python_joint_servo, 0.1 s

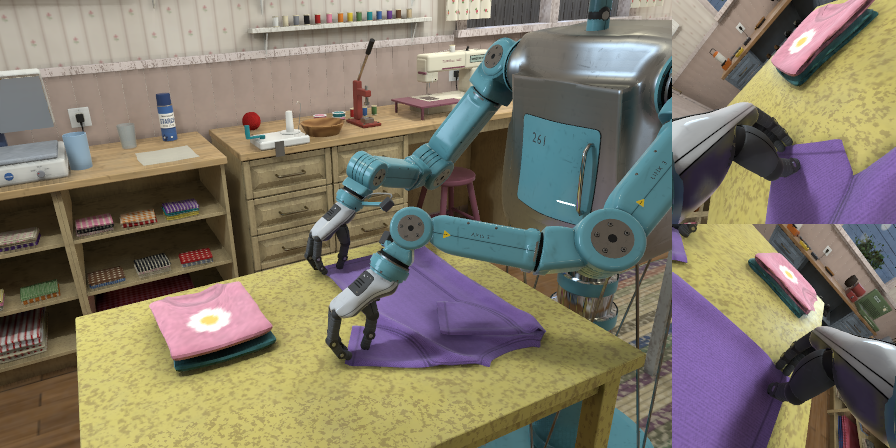R joints 32 22 -29 98 14 -76 30, 548 -194 15, -1 0 -100, 100 3 -1, 23, tips 15 27 124, 21 65 125, 4 65 125. L joints 53 9 -47 69 12 -70 43, 624 96 16, -1 1 -100, -100 -3 1, 22, tips 15 -28 124, 21 -65 126, 4 -65 125. Torso joints 299. Base. Camera 921 782 547, -34 -86 -38, -92 39 -5
right.servo_j([0.560, 0.390, -0.513, 1.710, 0.246, -1.332, 0.518])
right.gripper.move(0.023)
right.move_thumb(0.015, 0.027, 0.124)
right.move_index(0.021, 0.065, 0.125)
right.move_middle(0.004, 0.065, 0.125)
left.servo_j([0.917, 0.160, -0.820, 1.212, 0.217, -1.223, 0.751])
left.gripper.move(0.022)
left.move_thumb(0.015, -0.028, 0.124)
left.move_index(0.021, -0.065, 0.126)
left.move_middle(0.004, -0.065, 0.125)
torso.move(0.299)
base.move(0.000, 0.000, 0.000)

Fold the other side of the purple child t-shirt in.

right.servo_j([0.552, 0.392, -0.513, 1.712, 0.244, -1.328, 0.520])
right.gripper.move(0.013)
right.move_thumb(0.015, 0.032, 0.124)
right.move_index(0.021, 0.060, 0.125)
right.move_middle(0.004, 0.060, 0.125)
left.servo_j([0.908, 0.162, -0.821, 1.215, 0.217, -1.222, 0.754])
left.gripper.move(0.012)
left.move_thumb(0.015, -0.032, 0.124)
left.move_index(0.021, -0.059, 0.126)
left.move_middle(0.004, -0.060, 0.125)
